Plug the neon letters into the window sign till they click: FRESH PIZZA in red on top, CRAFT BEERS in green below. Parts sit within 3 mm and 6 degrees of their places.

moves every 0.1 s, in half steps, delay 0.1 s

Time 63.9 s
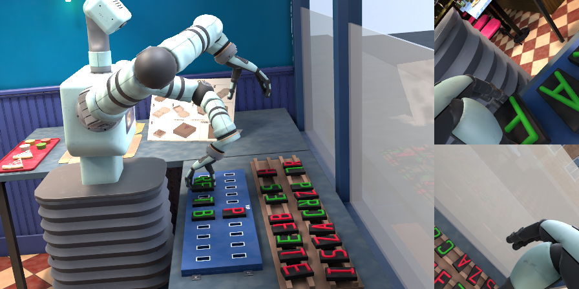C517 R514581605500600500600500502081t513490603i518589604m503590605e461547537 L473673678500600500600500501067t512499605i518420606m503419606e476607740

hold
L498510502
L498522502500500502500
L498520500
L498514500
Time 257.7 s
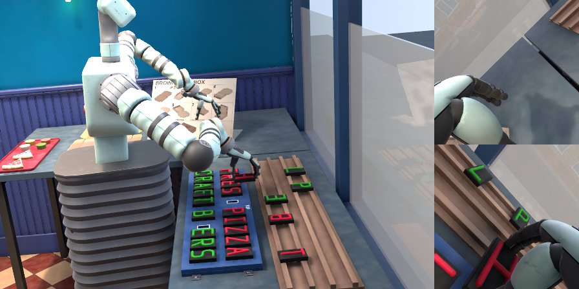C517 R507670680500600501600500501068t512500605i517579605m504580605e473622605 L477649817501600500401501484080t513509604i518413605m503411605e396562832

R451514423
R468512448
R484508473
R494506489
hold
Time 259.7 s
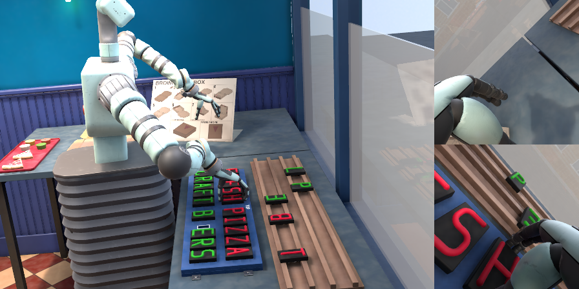C517 R497681662501600500600499501067t513499605i517579605m503580605e460621590 L477649817501600500401501484080t513509604i518413605m503411605e396563832

hold
hold
R498508498500500500500t501523500i500484501m500493500e504498501
R498498498t500501500i500500501m500500501
R498496498t500499500i500501500m500501500
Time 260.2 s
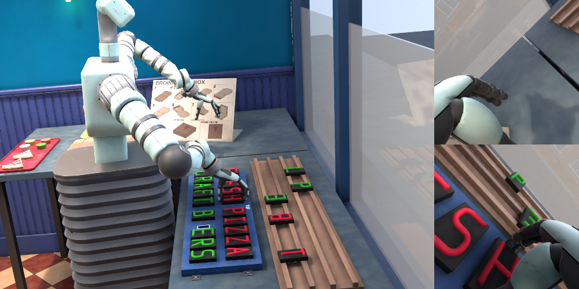C517 R497680662501600500600499501068t513499605i517580605m502580605e461620590 L477649817501600500401501484080t513509604i518413605m503411605e396563832

R498492498t500498500i500501500m500501500
R498484500i500501500m500502500
R500474500t500498500i500502500m500502500
R511464498t500495499i500507499m500506500
R527460494i501506499m501505500
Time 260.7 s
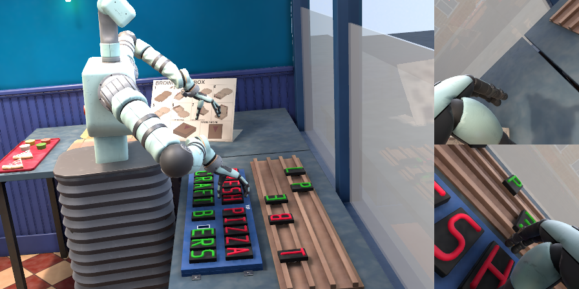C517 R498677662501600500600499501075t513495605i517583605m502583606e461619589 L477649817501600500401501484080t513509604i518413605m503411605e396562832

R558470491500498500500
R585480487i501500500
R598490485t500499500e533470511
R600498486t500499500
R589504488500498500500
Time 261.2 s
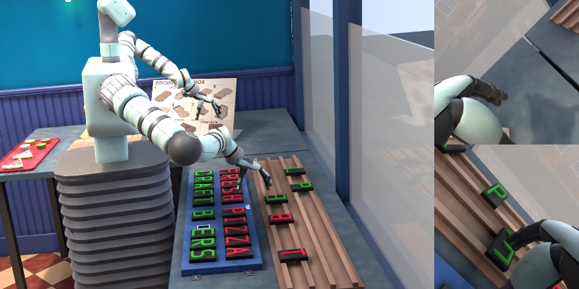C517 R518671660500600500600500502081t513491604i518588604m503588606e468611590 L477649817501600500401501484080t513509604i518413605m503411605e396563832

R573508489
R548508491
R523506496
hold
R500498498
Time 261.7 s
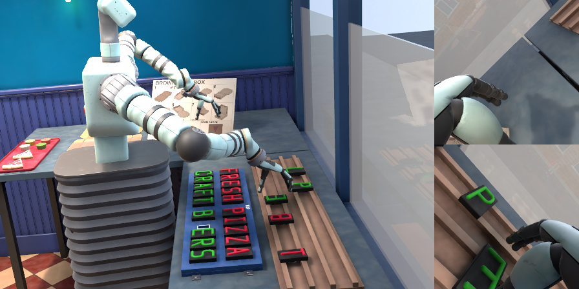C517 R533674658500600500600500503081t513491604i518588604m503588606e473610594 L477649817501600500401501484080t513509604i518413605m503411605e396562832

hold
hold
R498510500502502500500
R498522500
R498524498
R498520500
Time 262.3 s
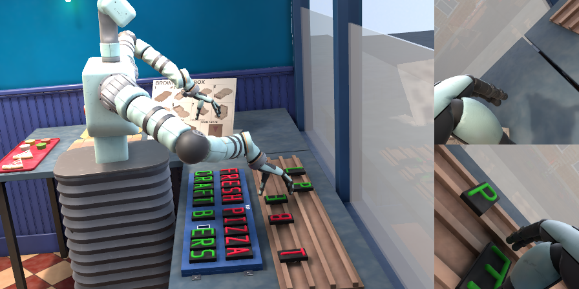C517 R533677658500600501600500502081t513491604i518588604m503588606e472612595 L477649817501600500401501484080t513509604i518413605m503411605e396562832

R498514500
R498508498
hold
R498498500
hold
hold
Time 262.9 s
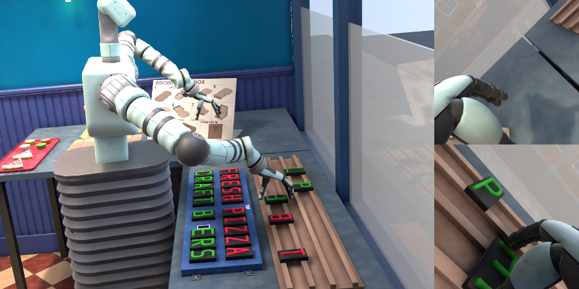C517 R533680658500600501600500502081t513491604i518588604m503588606e472614596 L477649817501600500401501484080t513509604i518413605m503411605e396562832

R498500498t500503501i500494501m500498500
R498502498t500508501i500489501m500492500
Rt500512501i500487501m500489500
Rt500511500i500495500m500489500
Rt500506502i500496501m500501500
R498494500t500524502i499485501m500497500
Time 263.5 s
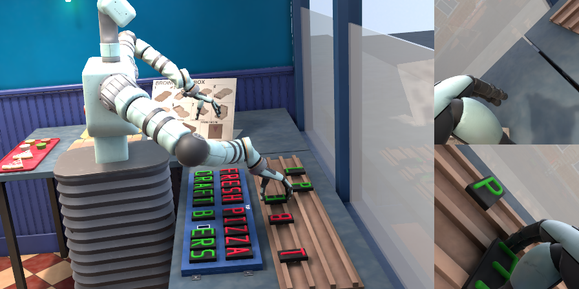C517 R533681658500600501600500502070t513496604i518579605m503580606e472615596 L477649817501600500401501484080t513509604i518413605m503411605e396562832

R498484500t502541497i499474499m500490499
R498470498500498500500t502544495i499471498m500487499
R491458494500488500500t503543494i499469497m500486499e503466480
R482452487500474500500
R465460476500450500500
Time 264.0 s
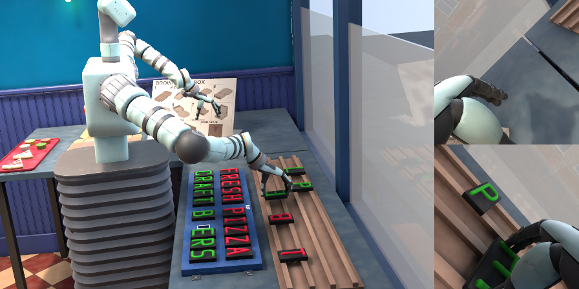C517 R532675657500600500600500506068t513500606i517579606m503580605e472611594 L477649817501600500401501484080t513509604i518413605m503411605e396562832

R449474466500426500500
R439488462500412502500
R437494462500410502500
R449496465502422502500e496418485
R458496471502436502500e505430497
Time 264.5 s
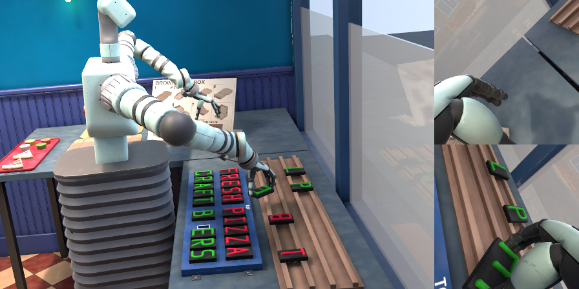C517 R519670649500600499575501567068t513500606i517579606m503580605e464592580 L477649817501600500401501484080t513509604i518413605m503411605e396562832

R462498472500442500500e493466493
R454500468500430500500e474512484
R443498463502416500500
R437494462504410501500
R439496462502408502500
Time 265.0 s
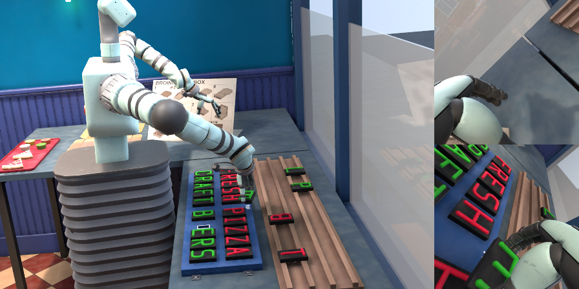C517 R507670641500600499518501598068t513500606i517579606m503580605e460586577 L477649817501600500401501484080t513509604i518413605m503411605e396562832

R439498462500408502500
R439498462500408502500
R439498462500408502500
R439498462500408502500e511496506
R438500460500408500500
